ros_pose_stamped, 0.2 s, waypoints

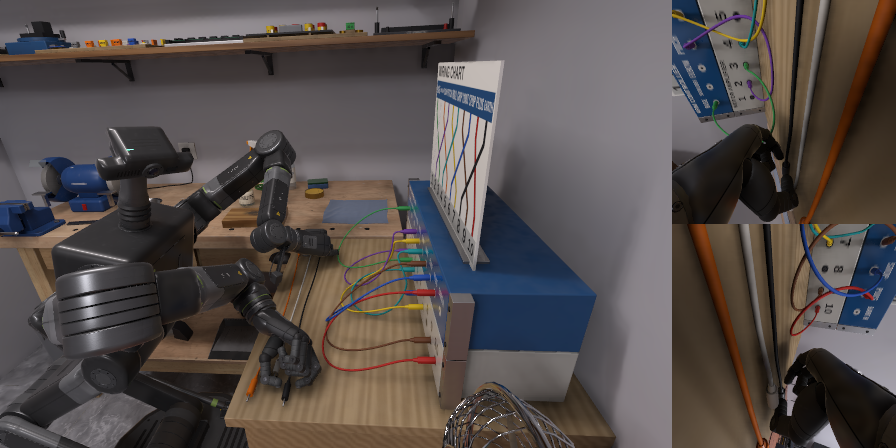R 472 -267 7, 4 -81 -59, 100 4 1, 12, tips 17 28 106, 17 66 108, 7 44 74, -10 41 66, -22 39 59. L 470 225 6, 1 81 -59, -100 2 0, 12, tips 18 -28 107, 18 -66 107, 6 -43 74, -10 -40 66, -22 -39 60. Base. Camera 612 -694 513, -9 91 -41, 100 8 -4
right_pose: {position: {x: 0.4720, y: -0.2668, z: 0.0067}, orientation: {x: 0.617, y: 0.643, z: -0.312, w: 0.330}}
right_gripper: {position: 0.0118}
right_thumb: {thumb_x: 0.0173, thumb_y: 0.0280, thumb_z: 0.1063}
right_index: {index_x: 0.0173, index_y: 0.0658, index_z: 0.1082}
right_middle: {middle_x: 0.0066, middle_y: 0.0436, middle_z: 0.0738}
right_ring: {ring_x: -0.0096, ring_y: 0.0405, ring_z: 0.0655}
right_little: {little_x: -0.0216, little_y: 0.0393, little_z: 0.0591}
left_pose: {position: {x: 0.4697, y: 0.2247, z: 0.0063}, orientation: {x: -0.625, y: 0.636, z: 0.318, w: 0.324}}
left_gripper: {position: 0.0119}
left_thumb: {thumb_x: 0.0175, thumb_y: -0.0278, thumb_z: 0.1066}
left_index: {index_x: 0.0176, index_y: -0.0662, index_z: 0.1075}
left_middle: {middle_x: 0.0064, middle_y: -0.0432, middle_z: 0.0737}
left_ring: {ring_x: -0.0097, ring_y: -0.0401, ring_z: 0.0659}
left_little: {little_x: -0.0216, little_y: -0.0387, little_z: 0.0599}
base: {forward: 0.0000, left: 0.0000, turn_left: 0.000}

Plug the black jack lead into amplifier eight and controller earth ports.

right_pose: {position: {x: 0.4723, y: -0.2667, z: 0.0011}, orientation: {x: 0.618, y: 0.643, z: -0.312, w: 0.329}}
right_gripper: {position: 0.0119}
right_index: {index_x: 0.0172, index_y: 0.0656, index_z: 0.1082}
right_middle: {middle_x: 0.0065, middle_y: 0.0437, middle_z: 0.0740}
right_ring: {ring_x: -0.0096, ring_y: 0.0409, ring_z: 0.0658}
right_little: {little_x: -0.0213, little_y: 0.0386, little_z: 0.0584}
left_pose: {position: {x: 0.4701, y: 0.2251, z: 0.0006}, orientation: {x: -0.625, y: 0.636, z: 0.318, w: 0.323}}
left_gripper: {position: 0.0123}
left_thumb: {thumb_x: 0.0179, thumb_y: -0.0275, thumb_z: 0.1064}
left_middle: {middle_x: 0.0064, middle_y: -0.0436, middle_z: 0.0730}
left_ring: {ring_x: -0.0098, ring_y: -0.0402, ring_z: 0.0657}
left_little: {little_x: -0.0214, little_y: -0.0386, little_z: 0.0599}
